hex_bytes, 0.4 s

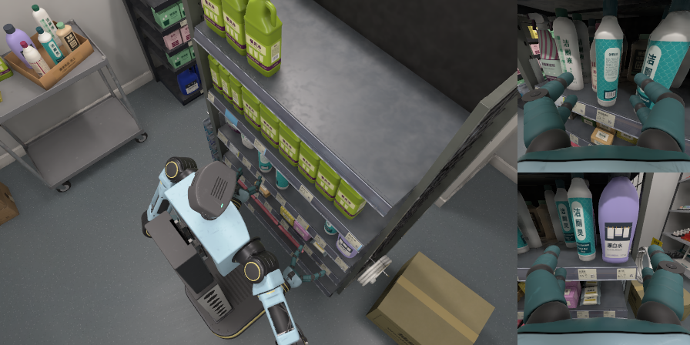R 167 1549 421, 77 0 63, 63 0 -77, 112, tips 19 -67 131, 19 67 130, -19 67 130, -19 -67 131. L -86 1520 804, 43 -1 90, 90 0 -43, 81, tips 18 49 131, 19 -49 131, -19 -49 131, -19 49 131. Base. Camera 1655, -3 88 48, 100 3 0

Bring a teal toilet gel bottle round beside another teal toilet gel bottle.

7FF8008048008008000008008008008008008008008008008008008007FC86C92B800800800459800800800800800800800800800800800800800800800
